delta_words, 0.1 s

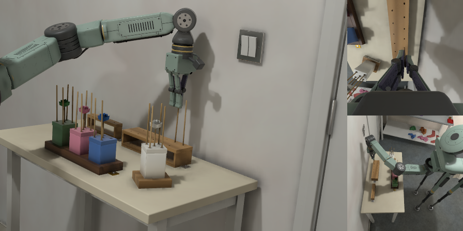R 40 339 1600, 0 100 0, 72 0 70, 3. Base. Camera 520, 2 23 97, 100 -8 0

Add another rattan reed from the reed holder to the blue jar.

R up 12 tipaway 0 close 3 B500500500
